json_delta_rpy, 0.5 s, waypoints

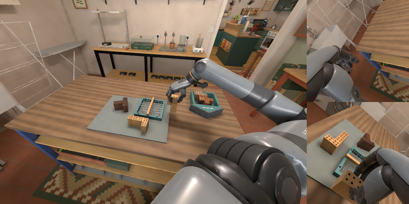R 381 -452 155, 0 1 -100, 81 58 0, 23, tips 17 29 123, 25 68 124, 6 68 124, -14 43 56. L 535 283 307, 0 0 -100, -100 0 0, 96, tips 17 13 122, 29 -106 123, 6 -107 125, -18 -107 121. Base. Head -42 40. Camera 112 -36 541, 56 -52 -64, -67 -74 1

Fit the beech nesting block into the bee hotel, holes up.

{"right": {"position": {"x": 12.7, "y": -65.1, "z": -0.1}, "rotation": {"roll": -0.6, "pitch": -0.3, "yaw": -36.1}, "grip": 0.09, "thumb": {"thumb_x": 3.0, "thumb_y": 25.1, "thumb_z": -9.0}, "index": {"index_x": -1.0, "index_y": -14.1, "index_z": -4.1}, "middle": {"middle_x": 0.0, "middle_y": -13.0, "middle_z": -5.1}, "ring": {"ring_x": 0.1, "ring_y": -0.1, "ring_z": 0.1}}, "left": {"position": {"x": 0.4, "y": 0.0, "z": 0.1}}, "head": {"pan": 0.1, "tilt": 0.0}}
